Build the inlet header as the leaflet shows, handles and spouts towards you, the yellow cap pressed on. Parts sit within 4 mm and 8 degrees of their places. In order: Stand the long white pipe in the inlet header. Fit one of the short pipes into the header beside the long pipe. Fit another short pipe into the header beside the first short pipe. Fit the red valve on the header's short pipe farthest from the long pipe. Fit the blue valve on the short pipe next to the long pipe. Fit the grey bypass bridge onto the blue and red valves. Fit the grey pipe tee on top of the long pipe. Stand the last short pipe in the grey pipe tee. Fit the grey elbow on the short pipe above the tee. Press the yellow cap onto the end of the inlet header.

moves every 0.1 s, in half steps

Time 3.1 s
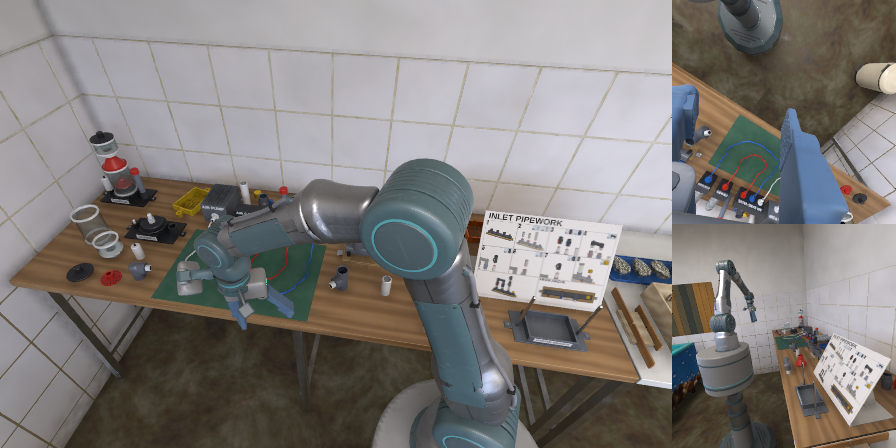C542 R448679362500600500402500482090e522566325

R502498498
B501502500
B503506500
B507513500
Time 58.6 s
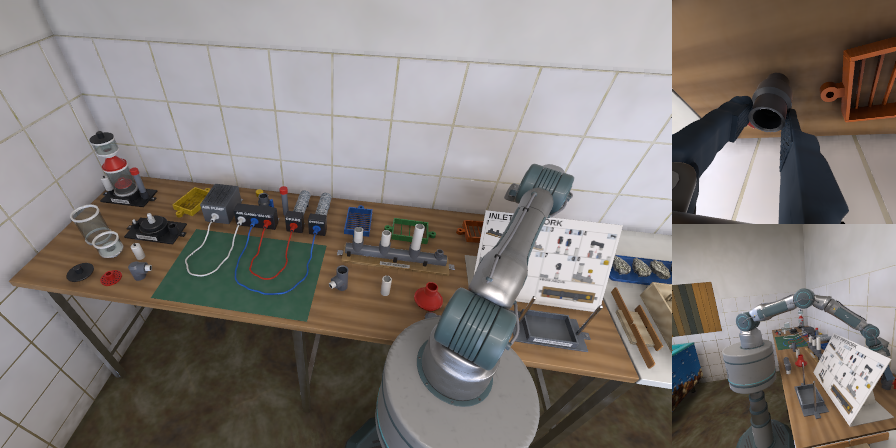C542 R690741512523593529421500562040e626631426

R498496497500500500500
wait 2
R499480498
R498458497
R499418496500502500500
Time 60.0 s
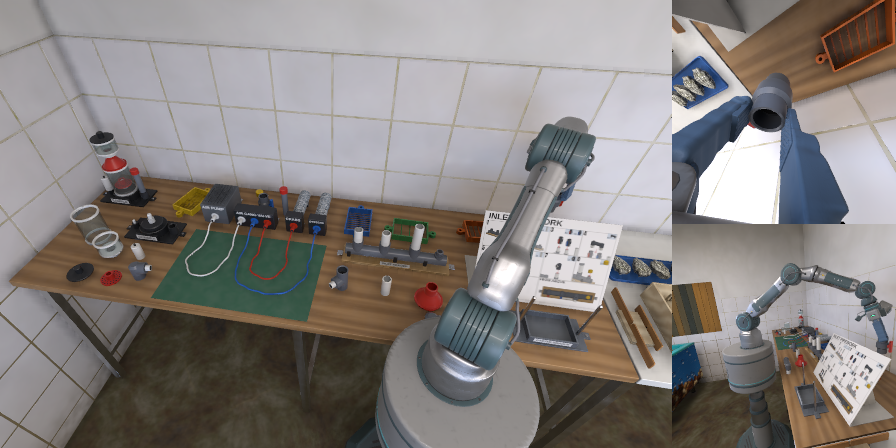C542 R688690503531593522441500581040e616598414

R488390420500564500500
R487410410498572499500
R487428408498576499500
R485450407498578499500
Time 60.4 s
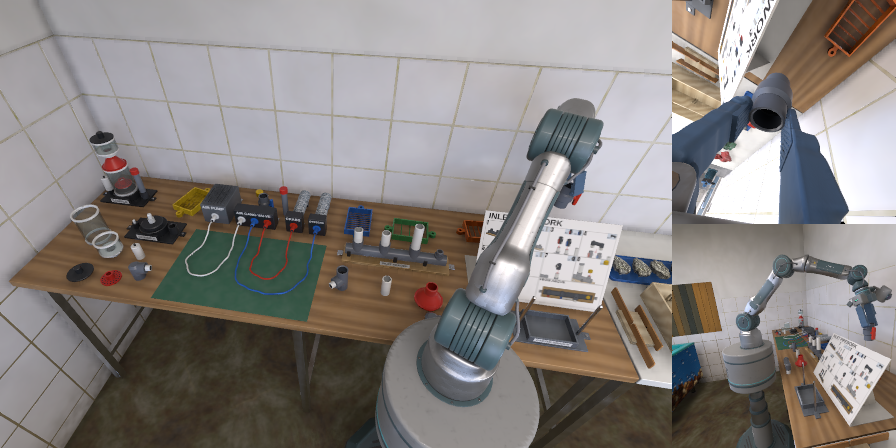C542 R686670484537593504490499600040e609586406

R484464408498578500500
R482480405498576500500
R482490407498576500500
R483502405498576500500
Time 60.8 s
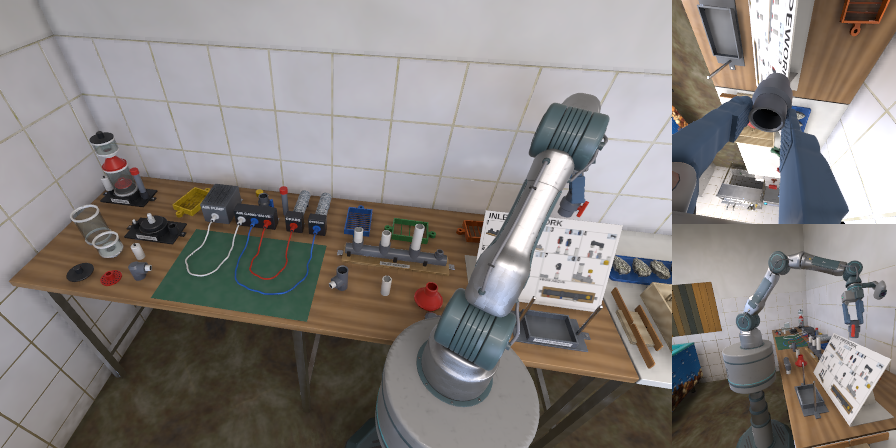C542 R683667469535593488535499594040e607581401

R481514407498578501500
R481528406499578498500
R478540408499576498500
R481560412497572500500
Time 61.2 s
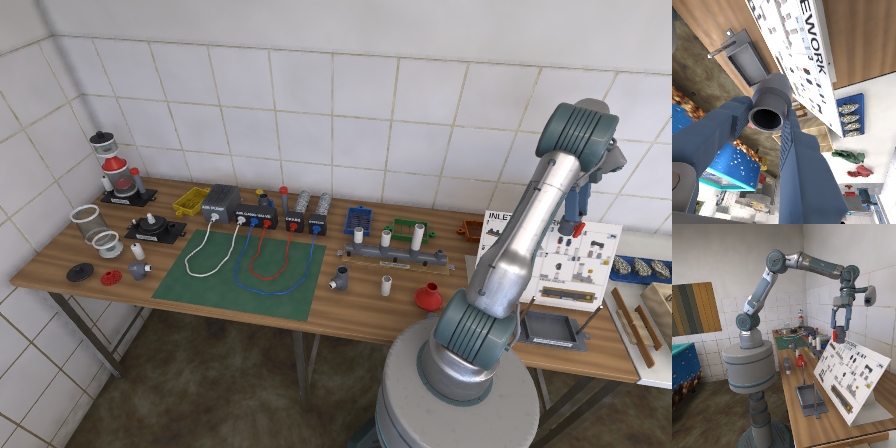C542 R679673449522593470581499558040e608580398

R482580421499566502500
R486598447499544502500
R493602474500522500500
R494582493
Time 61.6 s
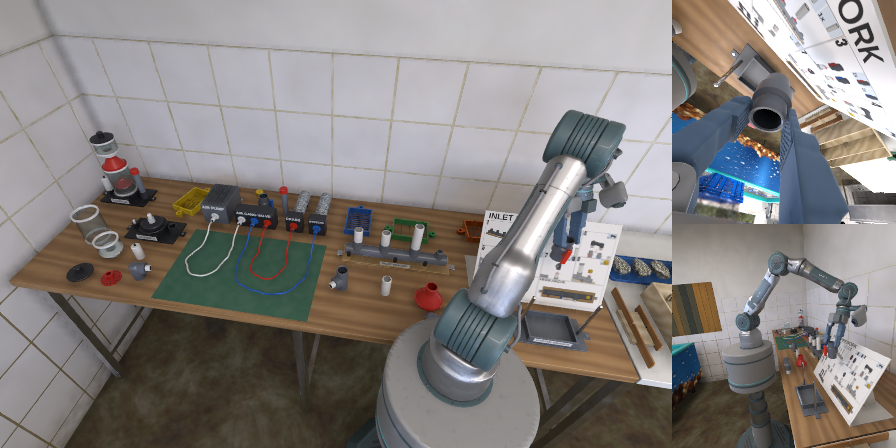C542 R677693440513593465594500534040e614584399

R497554497
R497522497
hold
R499496497
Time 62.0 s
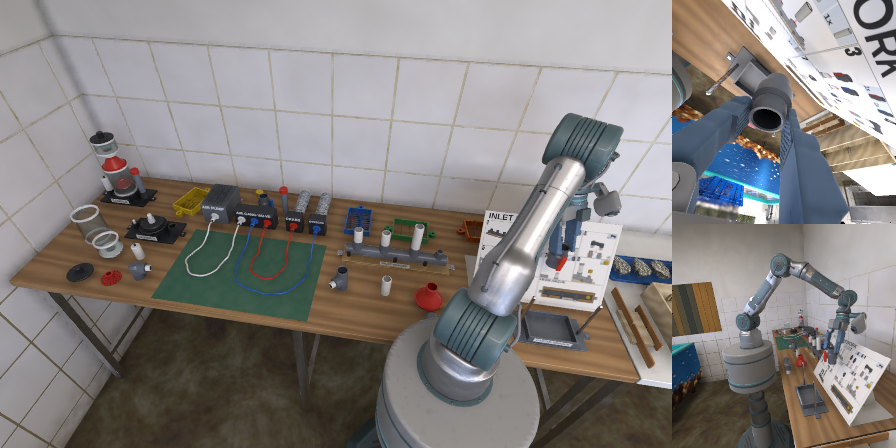C542 R677698440513593465594500534040e616587401

R498496499
hold
hold
hold
B501504500
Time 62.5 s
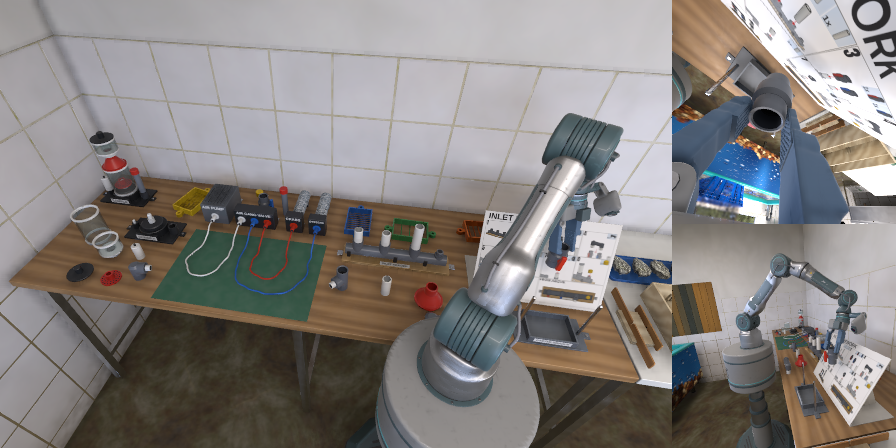C542 R677698440513593465594500534040e616587402

B503512500
B505523500
B508532500
B510541501
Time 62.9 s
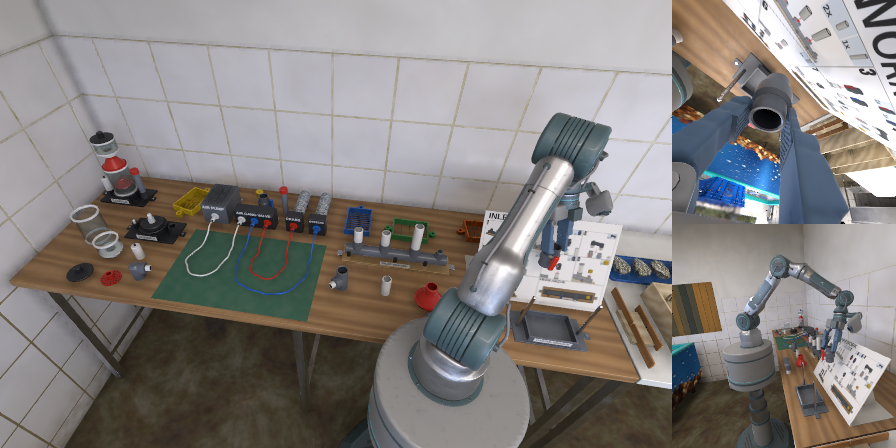C542 R669698440513593465594500534040e607586402

B512549501
B513556501
B515562501
B516566501
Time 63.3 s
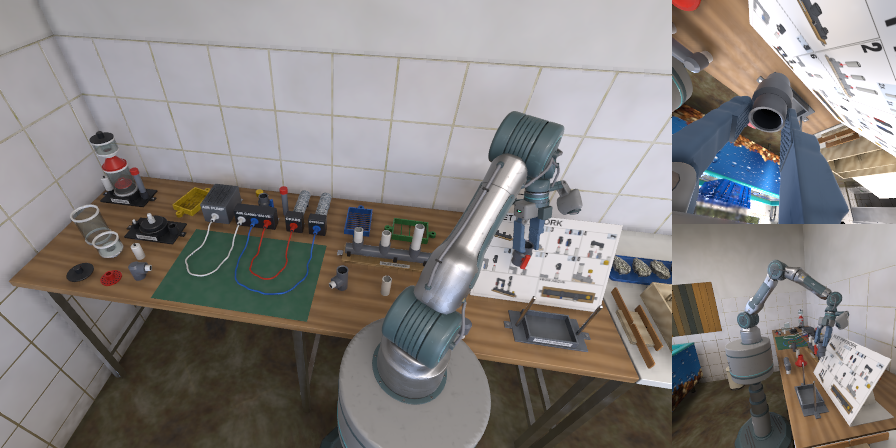C542 R647698442513593465594500534040e585587403

B517570501
B517573501
B517575501
B517574501
